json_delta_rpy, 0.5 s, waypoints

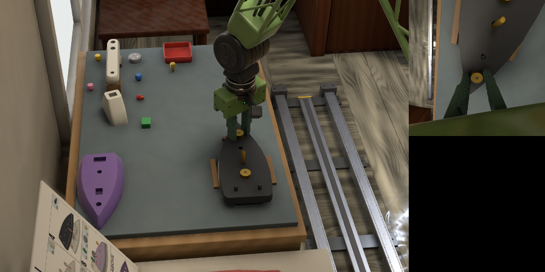R 718 6 50, 0 0 -100, 18 98 0, 28. Base. Camera -36 906 1054, 53 -55 -65, -72 -69 0

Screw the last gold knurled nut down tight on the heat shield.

{"arm": {"position": {"x": -0.1, "y": -0.1, "z": 0.4}, "rotation": {"roll": 0.0, "pitch": 0.0, "yaw": -0.2}, "grip": 0.13}}
